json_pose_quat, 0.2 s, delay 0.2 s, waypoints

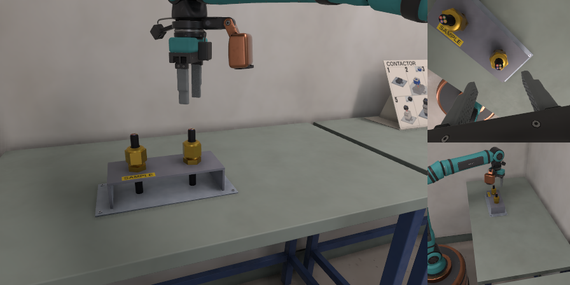R 553 299 229, 0 0 -100, 93 -37 0, 66. Camera -74 308 350, 93 -9 -35, -10 -100 1
{"arm": {"position": [0.553, 0.299, 0.229], "rotation": [0.001, -0.828, -0.560, 0.000], "gripper": 0.066}}

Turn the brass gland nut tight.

{"done": true}
